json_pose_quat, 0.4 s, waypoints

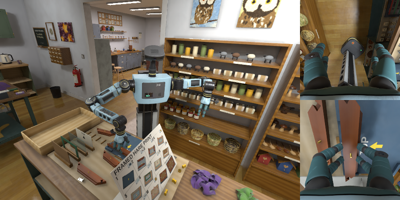R 417 -292 65, 1 0 -100, -70 71 -1, 28, tips 19 -22 130, 19 22 131, -19 22 131, -19 -22 131. L 318 369 239, 0 0 -100, 67 -74 0, 112, tips 19 66 131, 19 -66 131, -19 -66 131, -19 66 131. Base. Camera 1172 -297 787, -88 22 -42, 23 97 4
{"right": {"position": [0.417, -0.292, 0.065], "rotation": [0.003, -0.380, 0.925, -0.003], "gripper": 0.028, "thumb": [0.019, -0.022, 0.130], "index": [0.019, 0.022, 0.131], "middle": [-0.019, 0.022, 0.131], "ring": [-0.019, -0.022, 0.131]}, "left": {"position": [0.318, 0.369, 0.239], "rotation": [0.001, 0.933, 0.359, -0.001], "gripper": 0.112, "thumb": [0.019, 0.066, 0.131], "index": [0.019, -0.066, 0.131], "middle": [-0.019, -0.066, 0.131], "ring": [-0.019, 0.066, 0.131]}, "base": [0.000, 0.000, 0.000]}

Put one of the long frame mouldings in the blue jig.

{"right": {"position": [0.418, -0.293, 0.041], "rotation": [-0.001, -0.384, 0.923, 0.006], "gripper": 0.013, "thumb": [0.019, -0.006, 0.125], "index": [0.019, -0.003, 0.121], "middle": [-0.019, -0.004, 0.120], "ring": [-0.019, 0.002, 0.121]}}
